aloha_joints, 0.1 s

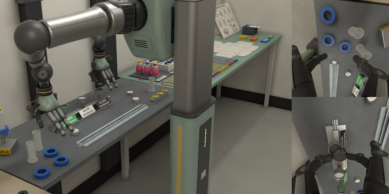R joints 89 27 -113 101 -66 -5 -17, 484 -125 126, 0 1 -100, -100 0 0, 33, tips 0 -27 129, 23 82 144, 0 23 131, -23 86 142. L joints 94 85 -122 128 -68 -16 -50, 316 398 137, 0 0 -100, 100 1 0, 66, tips 0 42 141, 23 -103 129, 0 -41 142, -23 -101 131. Torso joints 795. Base. Camera -738 1305 806, 51 -77 -38, -84 -55 -1
[1.642, 1.485, -2.122, 2.237, -1.179, -0.287, -0.871, 0.52, 0.000, 0.042, 0.141, 0.023, -0.103, 0.129, 0.000, -0.041, 0.142, -0.023, -0.101, 0.131, 1.549, 0.478, -1.974, 1.760, -1.160, -0.091, -0.302, 0.26, 0.000, -0.027, 0.129, 0.023, 0.082, 0.144, 0.000, 0.023, 0.131, -0.023, 0.086, 0.142, 0.795, 0.000, 0.000, 0.000]

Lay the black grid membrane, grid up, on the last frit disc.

[1.642, 1.486, -2.122, 2.239, -1.180, -0.288, -0.870, 0.53, 0.000, 0.043, 0.141, 0.023, -0.102, 0.129, 0.000, -0.041, 0.142, -0.023, -0.104, 0.128, 1.523, 0.450, -1.983, 1.681, -1.136, -0.093, -0.346, 0.14, 0.000, -0.021, 0.127, 0.023, 0.081, 0.144, 0.000, 0.015, 0.127, -0.023, 0.089, 0.140, 0.795, 0.000, 0.000, 0.000]
